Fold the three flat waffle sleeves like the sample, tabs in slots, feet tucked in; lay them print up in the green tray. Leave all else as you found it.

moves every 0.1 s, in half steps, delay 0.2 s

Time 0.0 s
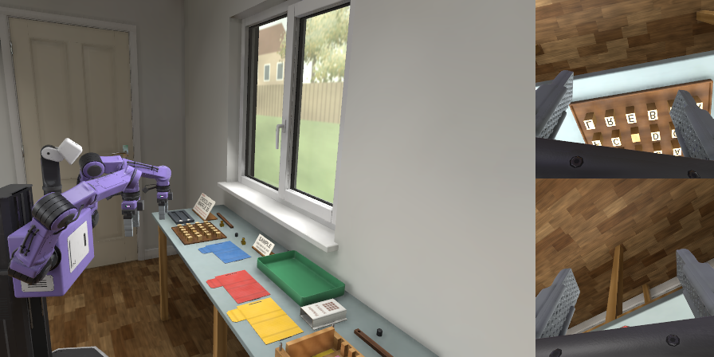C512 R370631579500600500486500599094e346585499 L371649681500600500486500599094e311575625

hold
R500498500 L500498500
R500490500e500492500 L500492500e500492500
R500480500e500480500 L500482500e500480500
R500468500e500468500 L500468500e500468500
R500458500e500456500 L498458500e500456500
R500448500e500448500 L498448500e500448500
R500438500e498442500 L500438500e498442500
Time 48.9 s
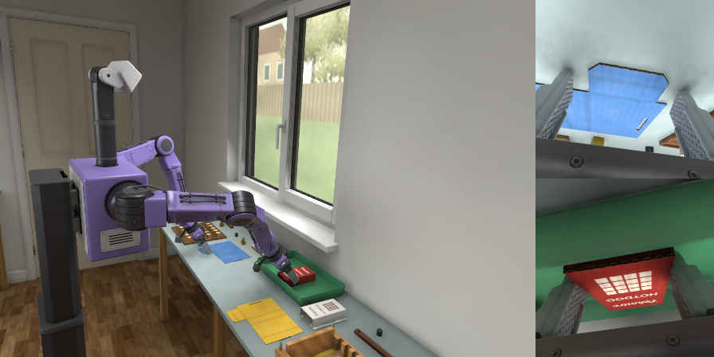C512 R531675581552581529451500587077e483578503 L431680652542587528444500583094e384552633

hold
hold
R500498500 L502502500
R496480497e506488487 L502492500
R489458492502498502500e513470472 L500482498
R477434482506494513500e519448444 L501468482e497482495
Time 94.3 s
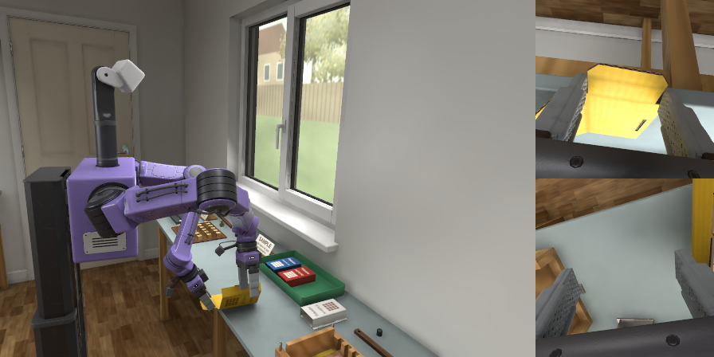C512 R492654506508598482461520590091e472555447 L455679537546587520459500591069e432577589

R465554581532500513500e512548514
R454522612529500511500e516528541
R448506619531500511500e514524541
R449510617532500513500e512532538
R451522614532500513500e512540540
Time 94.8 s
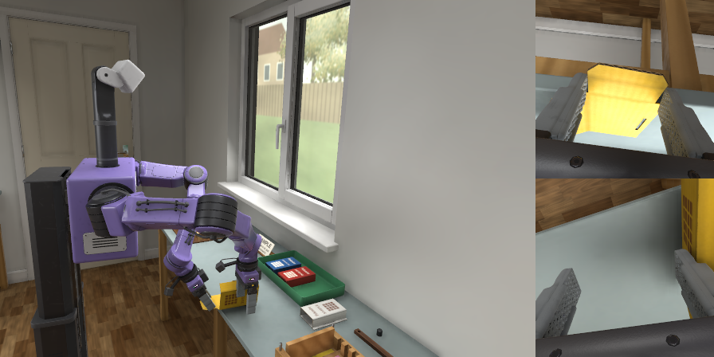C512 R486665519498600505461494592091e474565447 L455679537546587521459500591069e432577589

R455540604521500509500e514546563
R460550597
R461530591513500506500
R462504585523500510500
R472488560527500510500
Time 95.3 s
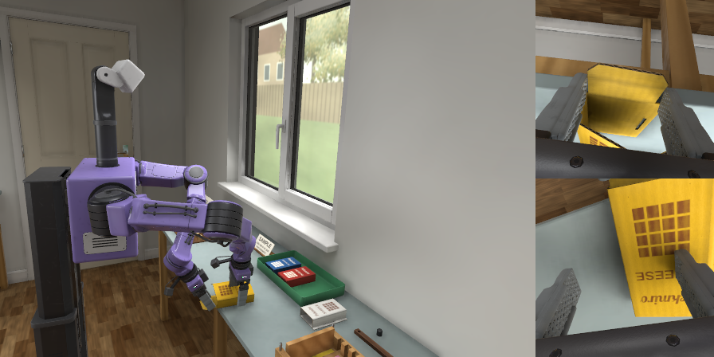C512 R478672540491598519461479590091e476573458 L455679537546587520459500591069e432577589

R487490528
R504516488496500497500e500510500
R516534466479502491497
R516536466475502490500
R512522478
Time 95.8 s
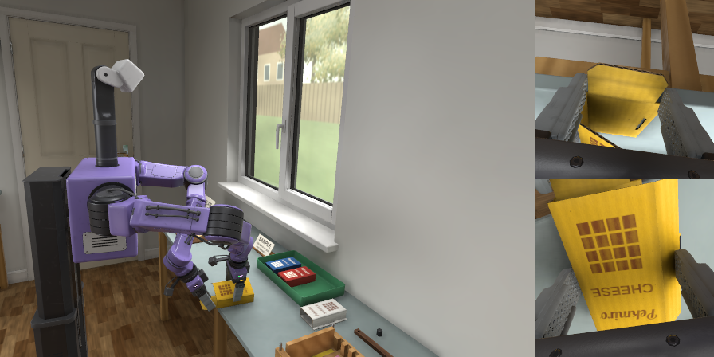C512 R475672545489596526462472588089e476575460 L455679536546587520460500591069e432577589

R506510489492500497500
hold
hold
R500500500500500498487
R500500500
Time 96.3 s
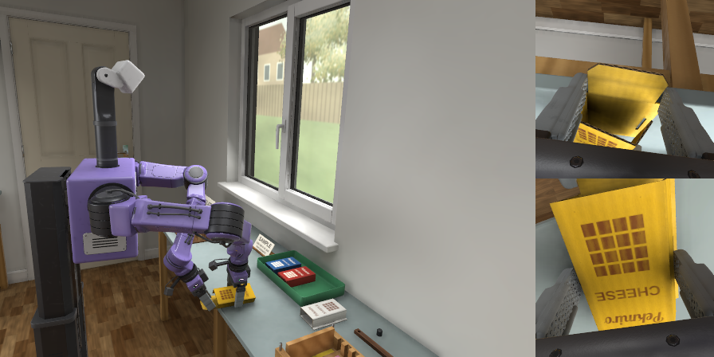C512 R477675542492598519462479590089e476575462 L455679537546586520460500592069e432577589

hold
R500500500500500500500
R500500502498500500500
R494498513490500496500
R490498523481500493500
R490500527473500490500
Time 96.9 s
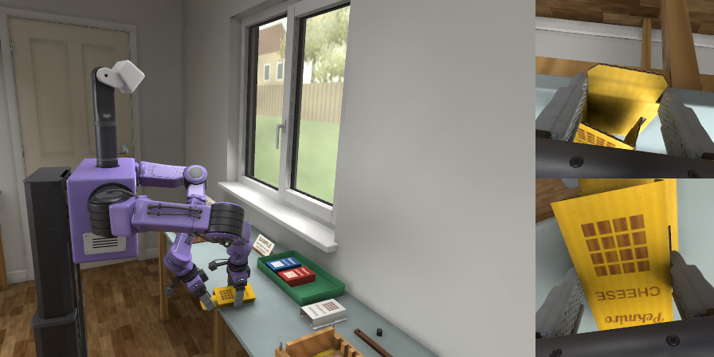C512 R477675542492598519461480590077e476575463 L455679537546587521460500591069e432577589

R490504523472500487500
R493508515477500490500
R497512508483500491500e495504542
R499516504e496512526
R500522502
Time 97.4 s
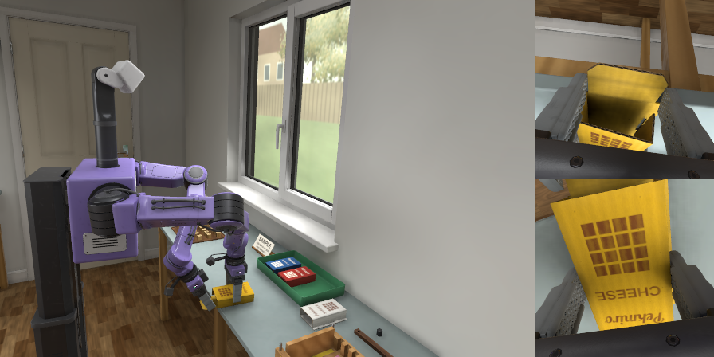C512 R475676546499600503460497592077e475572477 L455679537545587521459500591069e432577589

R500528500496500499500
R500530500494502497500
R500526500494502497500
hold
hold
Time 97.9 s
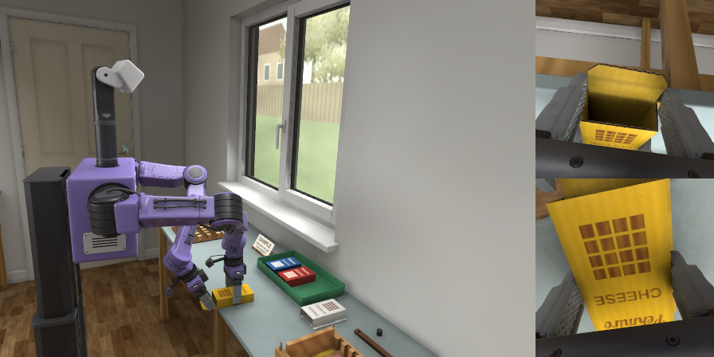C512 R475679546501600498460503592078e475574480 L455679537546586521459499591070e432577589

R500514498
R500510498
R501504496498500502508
hold
R500500498498500500500
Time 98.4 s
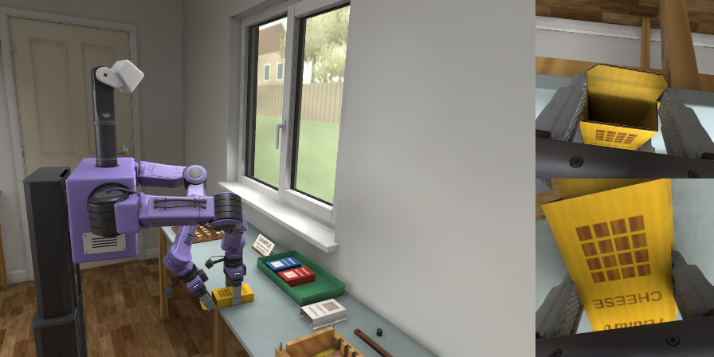C512 R475679546502600498461503592078e475574481 L455679537546586521459499591070e432577589

hold
hold
hold
R500500500
hold
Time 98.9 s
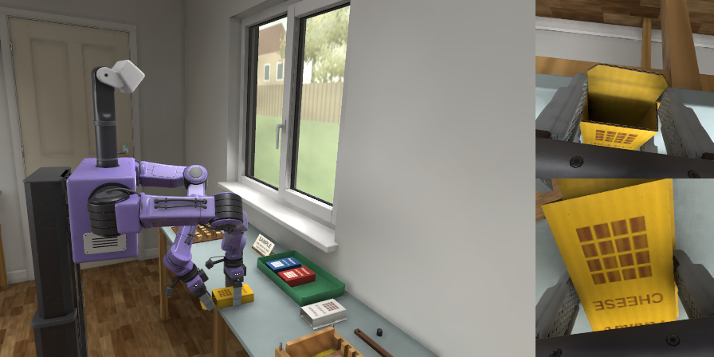C512 R475680546502600496461504592086e475574481 L455679537546587520459500591069e432577589

hold
L500500500500500500511
hold
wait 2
R510498504502500500500 L494496497499494496500
R527496508506500503500 L487486494494484489500
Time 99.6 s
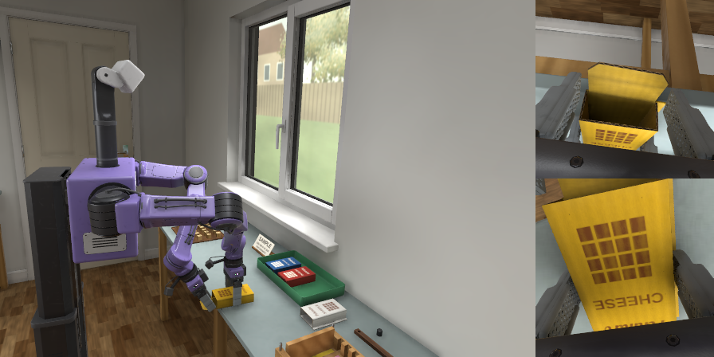C512 R475680546502600496461504592086e475574481 L455679537546587520459500591080e432577589

R542496515507500505500e503520484 L472478487489474480500
R552496518 L458474481488468474500
R544498517 L458478481479454468500
R529498511 L470488487463432468500
L485494495444412469460
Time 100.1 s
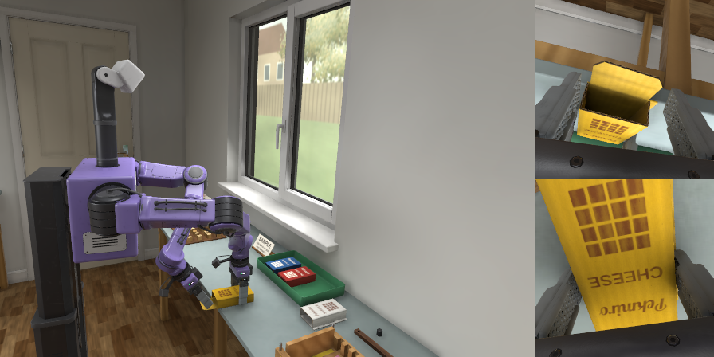C512 R482679548499600500461500592086e475577480 L450676534553582523446512583080e432577585

L494498499432400469460
R502500502500500498489 L498500500428396468460e484564548
L500502500428394468482
L494506497436406467500
L487514494453428466500
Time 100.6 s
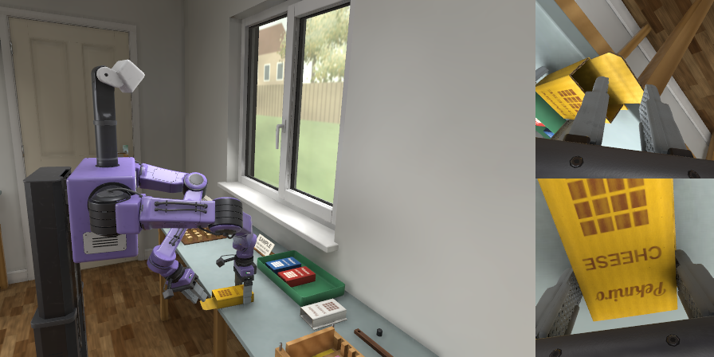C512 R484679549500600500461500592077e475577480 L447675534555580524417550522022e430588591

L485524493469448465500
L494530497479462464500
L508526503485472469500
L521518509
L526508512495492491500
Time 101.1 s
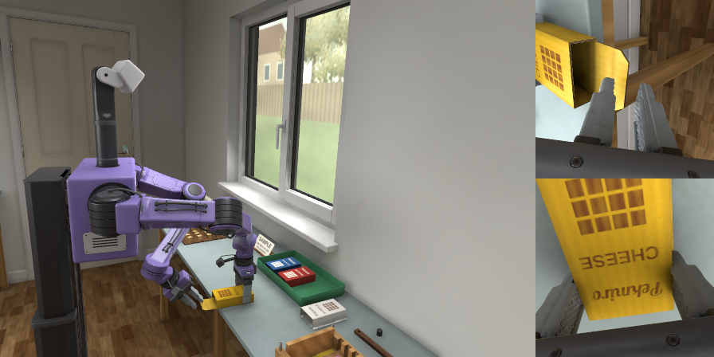C512 R484679549500600500461500592077e475577480 L446679533563573528431568476022e428597588

L526500512
L521494509
hold
hold
hold
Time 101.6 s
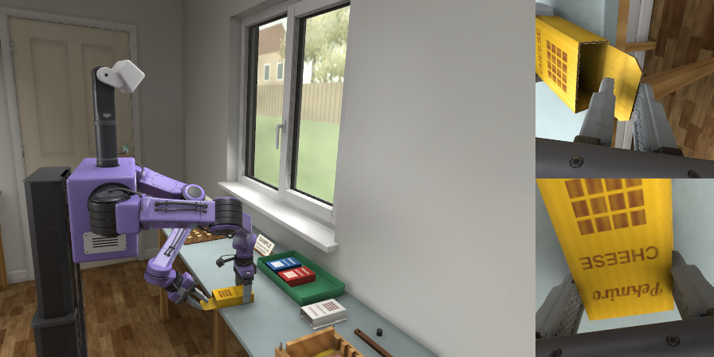C512 R484679549500600500461500592077e475577480 L450680535564571528435570472022e428597590

hold
L502500500500500498478
hold
hold
hold
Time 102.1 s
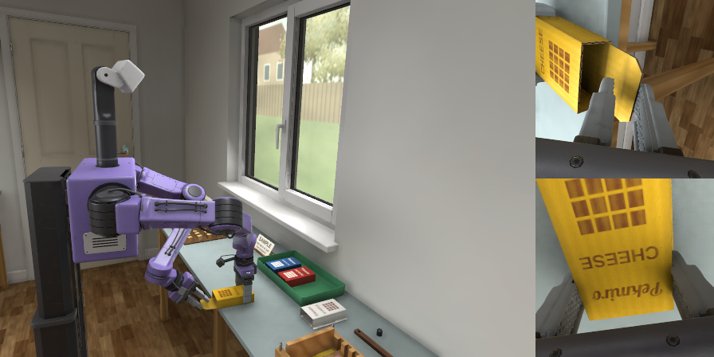C512 R484679549500600500460500592077e475577480 L451679535565571528435571472002e428597590

L500502502497500508500
L500502502491500521500
L502504502484498534500e480516564
L502504502481498543500
L504504503480498545500
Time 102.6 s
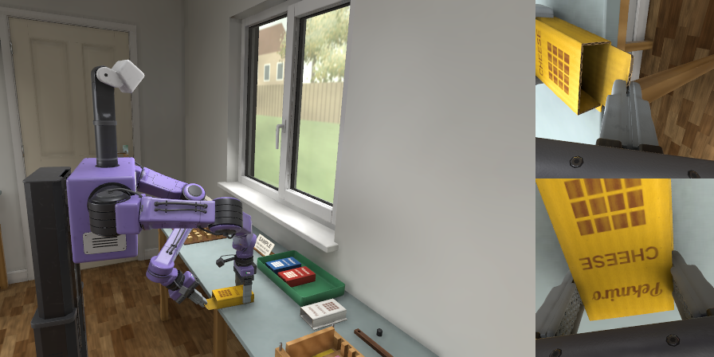C512 R484679549500600500461500592077e475577480 L451679535559576526430565470001e427597594

L504504503479498545500
L504506503479498545500
L504506503479498545500
L504506503479498545500
L504506503479498545500
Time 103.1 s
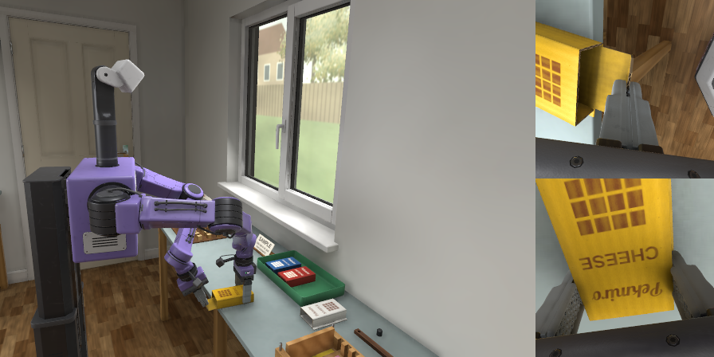C512 R484679549500600500460500592077e475577480 L451680535532594515414535464001e422600605

L504504503482498538500
L502504502488498524500
L500504502494498511519
L500504502497498504500
hold
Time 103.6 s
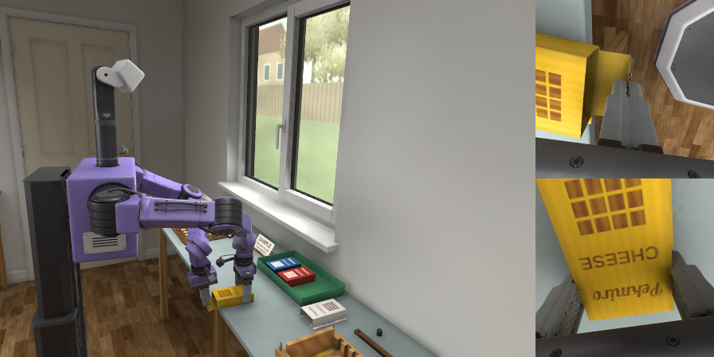C512 R484679549500600500460500592077e475577480 L452680535510599505409511461010e420602609

hold
L494492497503500492500
L485482492509500479500
L476476488516500466500
L470478487519500457500e520482475
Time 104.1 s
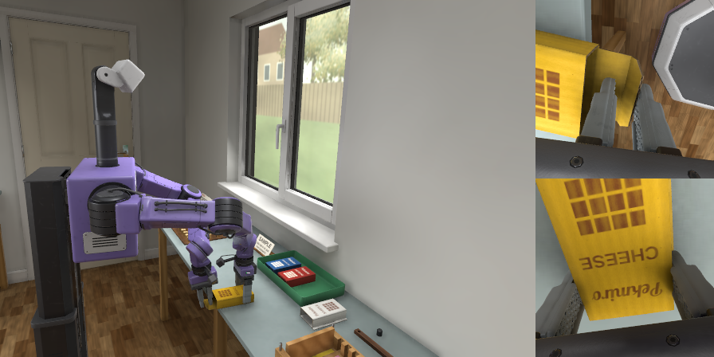C512 R484679549500600500461500592077e475577480 L451680535512599506409514461020e420602609

L470486487520500455500
L472496487520500453500
L476504488520500453500
L479510491520500453500
L487514494520500453500
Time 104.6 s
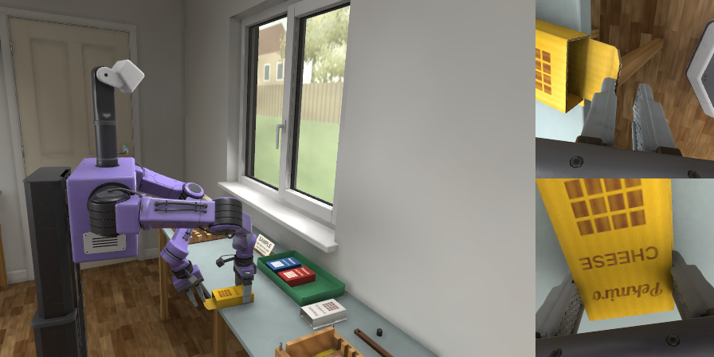C512 R484679549500600500461500592077e475577480 L446678533541589519418545465020e424598601

L494518497520500455500
L502516500516500462500
L502510500512500476500
L502504500
hold
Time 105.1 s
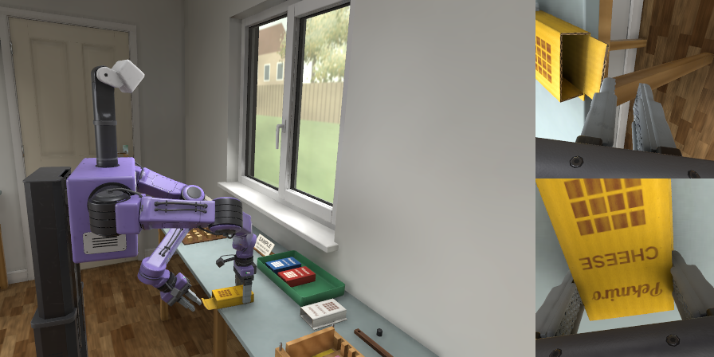C512 R484679549500600500461500592077e475577480 L444681532564571528435570472020e428598586

hold
hold
Le494514513
Le481540531
Le466564545
Le455578552
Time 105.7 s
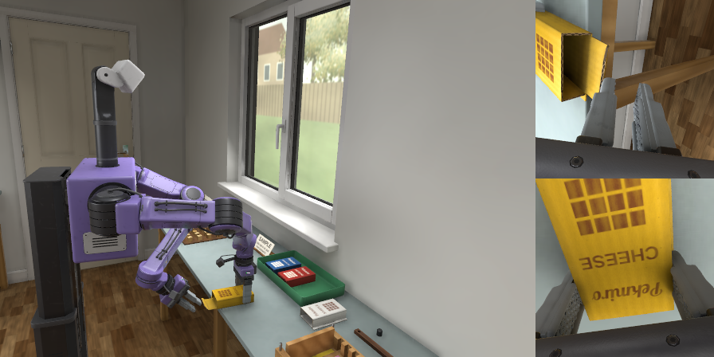C512 R484679549500600500461500592077e475577480 L445681532566570529436572472020e427599586

Le445582550
Le438584545
Le431584539
Le424584534
Le417582527
